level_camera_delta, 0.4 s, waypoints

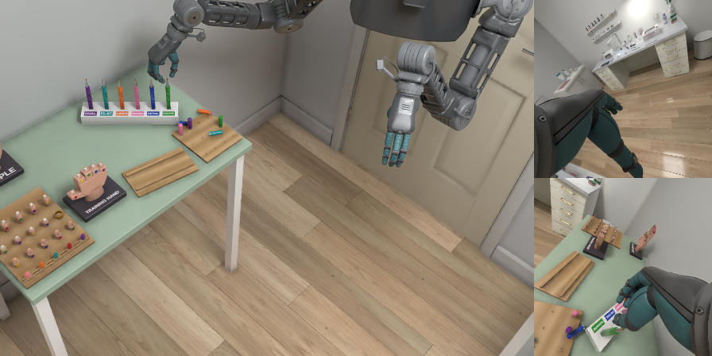R -212 1333 1529, 8 100 5, -87 10 -49, 18, tips 15 30 124, 24 63 125, 6 64 125, -10 40 66. L 392 1165 1125, 0 100 0, 19 0 98, 96, tips 15 12 123, 21 -106 124, 4 -106 125, -13 -107 122. Base. Camera 2301, 5 76 65, 100 -7 0

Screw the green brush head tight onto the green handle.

R497548539500486499501t500500500i500500500m500500500r500500500 L500500500
